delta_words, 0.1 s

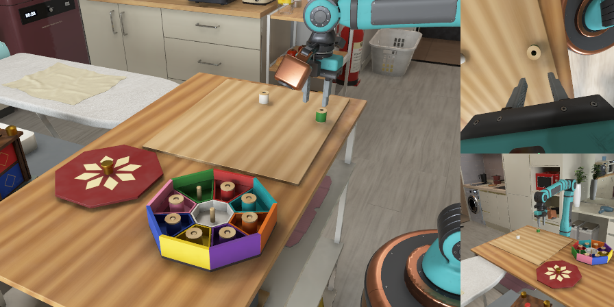R 213 489 1077, -1 100 -1, 84 0 -54, 43. Base. Camera 579, -1 52 86, 100 2 0

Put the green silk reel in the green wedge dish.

R right 26 down 24 away 35 tipaway 1 B500500500
